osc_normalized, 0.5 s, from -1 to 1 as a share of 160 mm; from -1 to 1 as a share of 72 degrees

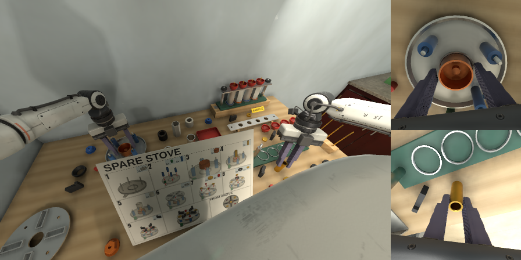R 222 -462 880, -25 18 -95, -59 -81 0, 23. L 584 132 854, -10 -1 -100, 14 -99 0, 67. Base. Head -24 49. Camera 142 -32 1369, 60 -27 -75, -41 -91 0

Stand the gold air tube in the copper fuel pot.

[-0.001, -0.001, 0.144, 0.000, 0.000, 0.000, 0.99, 0.001, -0.002, 0.154, 0.000, 0.000, 0.000, -0.05, 0.000, 0.000, 0.000, 0.000, 0.000]
